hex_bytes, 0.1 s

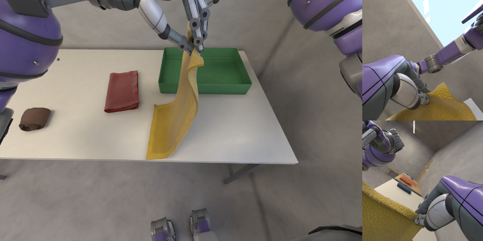R 32 112 428, -58 82 3, -81 -58 5, 0, tips 16 38 124, 22 52 126, 9 52 126, -13 47 121. L 24 111 234, 57 82 1, -82 57 -1, 0, tips 15 -39 124, 22 -52 126, 4 -51 126, -13 -48 122. Base. Head -12 56. Camera 486, 0 83 56, 100 0 0

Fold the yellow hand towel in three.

80A7AF81781D7FF7FFFFF80080080080080080080080080080080080080E7F28597E37FF801FFF800800800800800800800800800800800800800800800800800
